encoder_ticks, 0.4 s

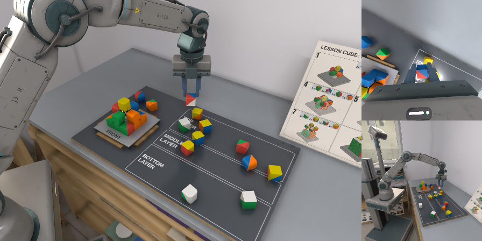R joints -23 38 -5 74 3 67 -46, 630 209 884, 2 0 -100, 90 -44 1, 29. Torso joints 377. Camera 325 -405 1351, 31 70 -65, 92 -40 1
1782,2485,1988,2885,2084,2815,1524,29,377

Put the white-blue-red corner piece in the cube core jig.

1649,2389,1966,3025,2092,2773,1793,0,377
